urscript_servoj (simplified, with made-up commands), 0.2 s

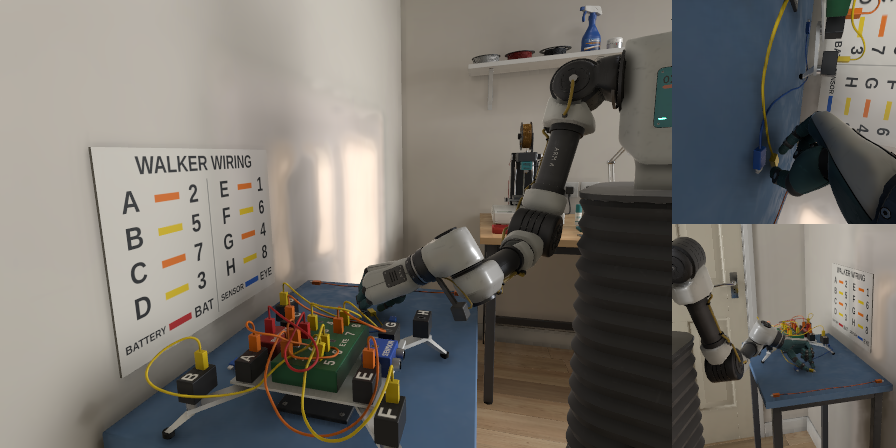R joints 14 9 76 -49 -77 22, 431 -457 18, -41 -63 -66, 84 -54 0, 10, tips 15 29 124, 15 64 126, 6 44 74, -10 40 66, -21 39 59. Torso joints 369. Base. Camera 1060 4 324, -74 -65 -16, -66 75 -4
servoj([0.2369, 0.1607, 1.3228, -0.8511, -1.3390, 0.3797])
rq_move(229)
set_thumb([0.015, 0.029, 0.124])
set_index([0.015, 0.064, 0.126])
set_middle([0.006, 0.044, 0.074])
set_ring([-0.010, 0.040, 0.066])
set_little([-0.021, 0.039, 0.059])
set_torso([0.369])
set_base([0.000, 0.000, 0.0000])

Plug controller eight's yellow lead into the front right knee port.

servoj([0.2355, 0.1638, 1.2975, -0.8523, -1.3244, 0.4024])
rq_move(228)
set_thumb([0.016, 0.029, 0.124])
set_ring([-0.010, 0.040, 0.065])
set_base([0.000, 0.000, -0.0001])
